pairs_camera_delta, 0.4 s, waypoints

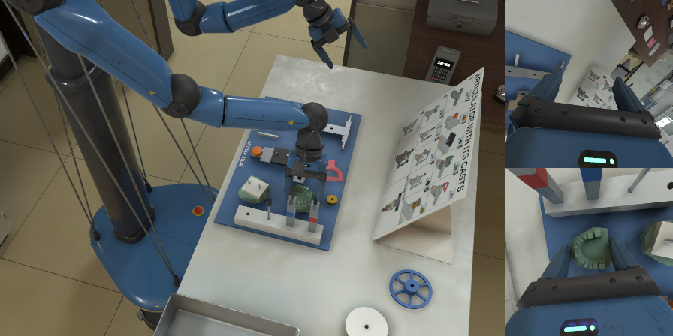R 131 77 1360, -5 87 48, -98 -14 14, 71. L 258 -316 1458, 58 57 57, 81 -44 -38, 94. Base. Camera 1157, -2 -62 -78

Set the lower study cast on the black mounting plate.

R: position x=-7 y=-46 z=-26 rotation rx=+5.1 ry=+22.4 rz=+12.2 grip=-10 | L: position x=+0 y=+0 z=+0 | base forward=+0 left=+0 turn_left=+0.0
